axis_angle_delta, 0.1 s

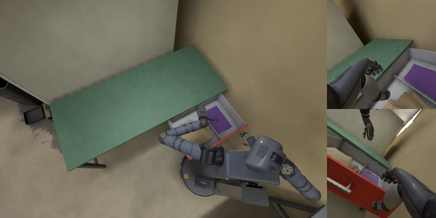R 296 -195 837, 38 36 -85, 69 51 52, 72, tips 15 4 124, 21 90 125, 4 90 125, -12 91 122, -27 92 108. L 450 192 953, 21 -21 -95, -97 -18 -17, 60, tips 15 -9 124, 21 -85 125, 4 -84 125, -13 -85 121, -27 -88 109. Base. Camera -61 495 2183, 38 4 -92, 13 -99 1

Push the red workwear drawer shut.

right position: -1.0 0.4 -2.6; rotation: 0.43 -0.89 -0.14 5.7; gripper: 7.2; thumb: 0.0 0.0 0.0; index: 0.0 0.0 0.0; middle: 0.0 0.0 0.0; ring: 0.0 0.0 0.0; little: 0.0 -0.1 0.0
left position: 0.6 1.9 0.6; rotation: 0.35 -0.11 -0.93 3.0; gripper: 6.2; thumb: 0.0 0.1 0.0; index: 0.0 0.1 0.0; middle: 0.0 0.0 0.0; ring: 0.0 0.1 0.0; little: 0.0 0.0 0.0
base: 0.0 0.0 0.0
